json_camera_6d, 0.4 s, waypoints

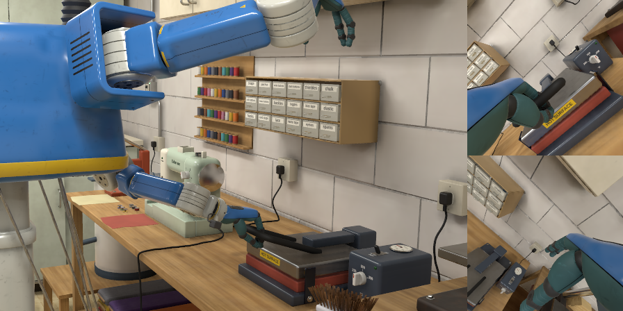R 219 -274 1424, -2 99 14, 88 -5 47, 96, tips 15 -12 123, 21 106 124, 4 106 125. L 60 234 1585, 36 87 33, -80 47 -37, 0, tips 17 -47 122, 22 -53 126, 7 -45 121. Camera 1346, 2 -99 -14
{"right": {"position": [0.219, -0.274, 1.424], "rotation": [-0.470, -0.135, 0.872, 0.883, -0.050, 0.468], "gripper": 0.096, "thumb": [0.015, -0.012, 0.123], "index": [0.021, 0.106, 0.124], "middle": [0.004, 0.106, 0.125]}, "left": {"position": [0.060, 0.234, 1.585], "rotation": [0.476, 0.132, -0.870, -0.804, 0.466, -0.369], "gripper": 0.000, "thumb": [0.017, -0.047, 0.122], "index": [0.022, -0.053, 0.126], "middle": [0.007, -0.045, 0.121]}}

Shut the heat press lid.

{"right": {"position": [0.219, -0.274, 1.423], "rotation": [-0.470, -0.135, 0.873, 0.883, -0.051, 0.467], "gripper": 0.096, "thumb": [0.015, -0.012, 0.123], "index": [0.021, 0.106, 0.124], "middle": [0.004, 0.106, 0.125]}, "left": {"position": [0.058, 0.223, 1.582], "rotation": [0.473, 0.137, -0.870, -0.807, 0.464, -0.366], "gripper": 0.027, "thumb": [0.015, -0.020, 0.125], "index": [0.023, -0.074, 0.126], "middle": [0.005, -0.072, 0.126]}}
